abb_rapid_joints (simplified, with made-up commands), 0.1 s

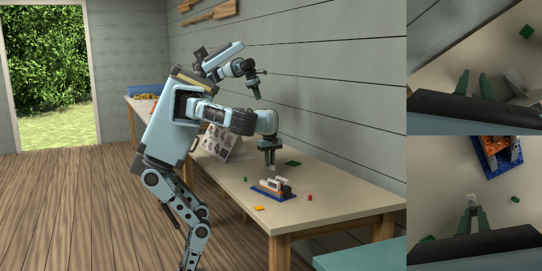R joints 108 57 -95 121 -101 81 -43, 426 -255 78, 1 0 -100, -96 -29 -1, 14. L joints 143 62 -93 119 -85 92 27, 475 290 326, 31 0 -95, -47 -87 -15, 24. Torso joints 401. Base. Camera 72 -1866 615, 3 97 -23, 100 -4 -4
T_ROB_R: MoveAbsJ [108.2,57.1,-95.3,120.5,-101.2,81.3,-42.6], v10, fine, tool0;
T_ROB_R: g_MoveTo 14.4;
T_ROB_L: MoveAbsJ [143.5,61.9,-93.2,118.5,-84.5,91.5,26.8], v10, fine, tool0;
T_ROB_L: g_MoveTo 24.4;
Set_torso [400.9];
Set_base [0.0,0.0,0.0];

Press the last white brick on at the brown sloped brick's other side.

T_ROB_R: MoveAbsJ [108.2,67.3,-95.8,121.1,-100.2,79.9,-59.4], v500, fine, tool0;
T_ROB_R: g_MoveTo 0.4;
T_ROB_L: MoveAbsJ [143.4,61.9,-93.2,118.5,-84.6,91.5,26.8], v10, fine, tool0;
Set_base [0.0,-0.1,0.0];
